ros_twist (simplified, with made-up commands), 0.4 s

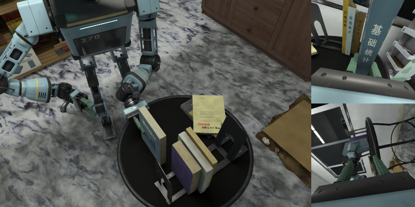R 364 -146 65, 84 54 0, 0 -1 -100, 59. L 608 60 131, 96 17 -21, 18 -98 2, 29. Base. Camera 1188 -82 1100, -57 19 -80, 35 94 -3

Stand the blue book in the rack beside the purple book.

right_twist: {linear: {x: 0.000, y: 0.000, z: 0.000}, angular: {x: 0.00, y: 0.00, z: 0.00}}
right_gripper: {position: 0.059}
left_twist: {linear: {x: 0.120, y: 0.019, z: -0.003}, angular: {x: 0.03, y: -0.02, z: 0.02}}
left_gripper: {position: 0.000}
cmd_vel: {linear: {x: 0.000, y: 0.000}, angular: {z: 0.000}}
